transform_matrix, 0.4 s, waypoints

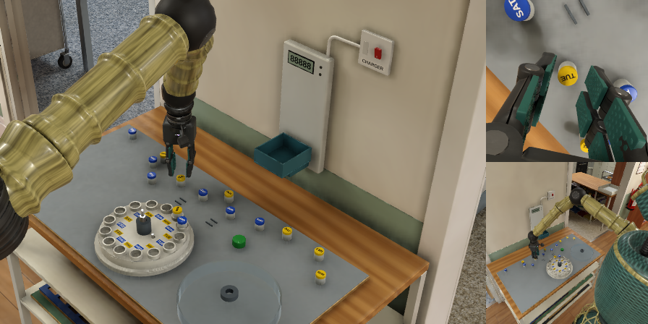R 808 16 78, -1 0 -100, -52 85 0, 34. Base. Camera -396 -1066 1243, 66 48 -58, 60 -80 2
matrix: -0.852 -0.524 -0.009 0.808 -0.524 0.852 -0.002 0.016 0.009 0.003 -1.000 0.078; gripper: 0.034
base: 0.000 0.000 0.000

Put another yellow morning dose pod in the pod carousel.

matrix: -0.851 -0.525 -0.003 0.809 -0.525 0.851 -0.001 0.019 0.003 0.001 -1.000 0.047
